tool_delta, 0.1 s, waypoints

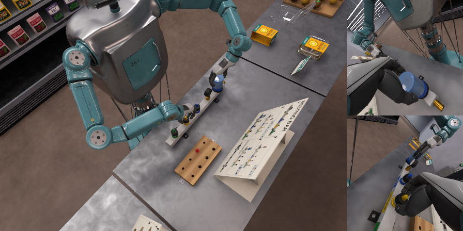R -24 963 570, -1 100 -1, 76 1 65, 35, tips 16 21 124, 21 70 125, 4 71 126. L 151 928 777, 1 100 1, 84 -1 54, 61, tips 15 -8 125, 21 -85 126, 4 -84 126. Base. Camera 1049, -8 85 52, 100 9 0

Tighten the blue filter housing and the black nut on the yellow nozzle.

R500500499499500405502t500501501i500502501m500501500 L500501501500500418499t500500500i500500500m500500500 B500500500
